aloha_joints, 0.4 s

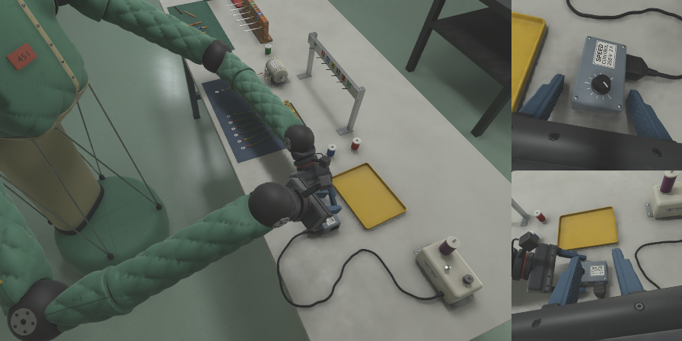R joints 53 37 -45 91 -114 57 -8, 974 -163 206, 57 56 -60, 70 -71 0, 39. L joints 52 20 -59 78 -121 44 -9, 967 -73 26, 48 -63 -62, -79 -61 0, 80. Torso joints 691. Camera 911 -618 907, -15 57 -81, 97 25 0
[0.910, 0.354, -1.037, 1.367, -2.111, 0.760, -0.154, 0.73, 0.930, 0.639, -0.777, 1.594, -1.985, 0.986, -0.144, 0.36, 0.691]

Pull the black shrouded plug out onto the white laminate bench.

[0.909, 0.347, -1.039, 1.353, -2.111, 0.752, -0.162, 0.36, 0.930, 0.639, -0.777, 1.595, -1.985, 0.986, -0.144, 0.36, 0.691]
